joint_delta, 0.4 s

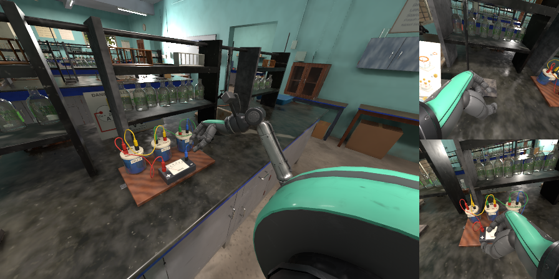R joints 5 39 34 128 72 -86 45, 429 -309 225, 20 68 -71, 96 -27 1, 16, tips 15 25 124, 15 68 125, 6 43 74, -10 40 66, -22 39 60. L joints -6 51 35 128 80 -74 48, 430 304 222, 18 -68 -71, -97 -26 1, 16, tips 15 -25 124, 15 -69 125, 6 -43 74, -10 -40 66, -21 -39 59. Torso joints 288. Base. Head -43 27. Camera 104 -62 487, 61 -61 -50, -68 -73 6

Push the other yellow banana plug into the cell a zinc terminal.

done
